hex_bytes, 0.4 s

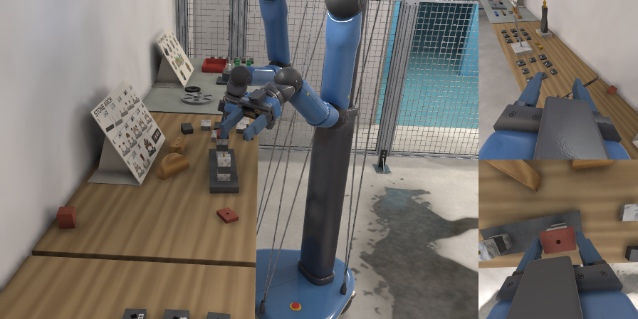R -40 668 1646, -26 97 -2, -6 0 100, 70. L 8 430 1069, -60 37 -71, -76 0 65, 62. Base. Camera 796, 1 43 90, 100 -3 0

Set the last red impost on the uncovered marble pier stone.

8077FF7E980080080021A800800800800800800564800800800
